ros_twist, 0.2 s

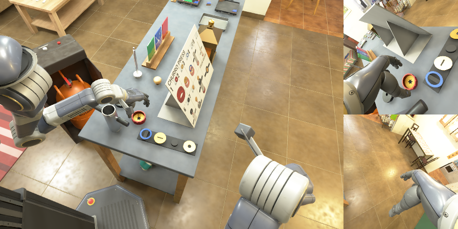R 582 -169 385, 0 0 -100, 100 0 0, 96, tips 15 -12 123, 24 105 124, 6 106 125, -10 40 66, -21 39 60. L 350 323 112, 0 0 -100, -89 -45 0, 78, tips 15 0 125, 24 -93 125, 6 -93 126, -10 -40 62, -22 -40 57. Base. Camera 309 -202 874, 19 50 -84, 95 -31 3

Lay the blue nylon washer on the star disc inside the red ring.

right_twist: {linear: {x: 0.000, y: 0.000, z: 0.000}, angular: {x: 0.00, y: 0.00, z: 0.00}}
right_gripper: {position: 0.096}
right_thumb: {thumb_x: 0.000, thumb_y: 0.000, thumb_z: 0.000}
right_index: {index_x: 0.000, index_y: 0.000, index_z: 0.000}
right_middle: {middle_x: 0.000, middle_y: 0.000, middle_z: 0.000}
right_ring: {ring_x: 0.000, ring_y: 0.000, ring_z: 0.000}
right_little: {little_x: 0.000, little_y: 0.000, little_z: 0.000}
left_twist: {linear: {x: 0.004, y: -0.080, z: 0.028}, angular: {x: 0.01, y: 0.03, z: -1.63}}
left_gripper: {position: 0.078}
left_thumb: {thumb_x: 0.000, thumb_y: 0.000, thumb_z: 0.000}
left_index: {index_x: 0.000, index_y: 0.000, index_z: 0.000}
left_middle: {middle_x: 0.000, middle_y: 0.000, middle_z: 0.000}
left_ring: {ring_x: 0.001, ring_y: 0.001, ring_z: 0.006}
left_little: {little_x: 0.001, little_y: 0.004, little_z: 0.007}
cmd_vel: {linear: {x: 0.000, y: 0.000}, angular: {z: 0.00}}
